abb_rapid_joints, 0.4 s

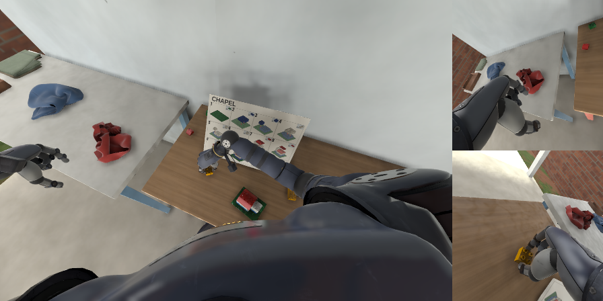R joints 16 19 -40 98 53 -73 -50, 400 -21 41, 0 0 -100, 3 100 0, 14, tips 15 26 124, 15 67 125, 7 44 64, -9 41 57, -21 41 53. L joints -7 58 26 137 58 -92 27, 398 370 318, 0 1 -100, -100 0 0, 40, tips 15 -9 124, 15 -84 126, 6 -43 74, -10 -40 66, -21 -39 59. Torso joints 812. Base. Head -17 60. Camera 115 -19 706, 48 -15 -87, -29 -96 0
T_ROB_R: MoveAbsJ [15.9,19.3,-40.0,98.1,52.7,-72.7,-49.8], vmax, fine, tool0;
T_ROB_R: g_MoveTo 14.3;
T_ROB_R: Set_thumb [15.0,26.1,124.0];
T_ROB_R: Set_index [14.7,67.2,125.0];
T_ROB_R: Set_middle [6.7,43.6,64.5];
T_ROB_R: Set_ring [-9.5,40.9,57.5];
T_ROB_R: Set_little [-21.3,40.7,52.6];
T_ROB_L: MoveAbsJ [-7.0,57.8,26.1,136.8,58.3,-92.2,26.9], vmax, fine, tool0;
T_ROB_L: g_MoveTo 39.6;
T_ROB_L: Set_thumb [15.0,-9.3,124.2];
T_ROB_L: Set_index [15.3,-84.5,125.6];
T_ROB_L: Set_middle [6.4,-43.3,74.3];
T_ROB_L: Set_ring [-9.9,-40.3,65.6];
T_ROB_L: Set_little [-21.1,-38.6,59.1];
Set_torso [811.6];
Set_base [0.0,0.0,0.0];
Set_head [-17.1,60.1];

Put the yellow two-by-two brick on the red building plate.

T_ROB_R: MoveAbsJ [12.0,30.3,-38.3,115.8,61.3,-80.6,-51.3], vmax, fine, tool0;
T_ROB_R: g_MoveTo 0.5;
T_ROB_R: Set_thumb [16.3,42.7,119.2];
T_ROB_R: Set_index [17.3,50.3,120.2];
T_ROB_R: Set_middle [6.7,44.6,63.6];
T_ROB_R: Set_ring [-10.5,42.0,56.1];
T_ROB_R: Set_little [-21.4,41.9,51.3];
T_ROB_L: MoveAbsJ [-7.0,57.8,26.1,136.7,58.3,-92.2,26.9], vmax, fine, tool0;
T_ROB_L: g_MoveTo 39.7;
T_ROB_L: Set_thumb [15.2,-9.3,124.6];
T_ROB_L: Set_index [15.3,-84.6,125.6];
T_ROB_L: Set_middle [6.4,-43.3,74.4];
T_ROB_L: Set_ring [-10.0,-40.2,65.3];
T_ROB_L: Set_little [-21.1,-38.8,58.3];
Set_base [-0.1,0.0,0.0];
Set_head [-17.0,60.1];
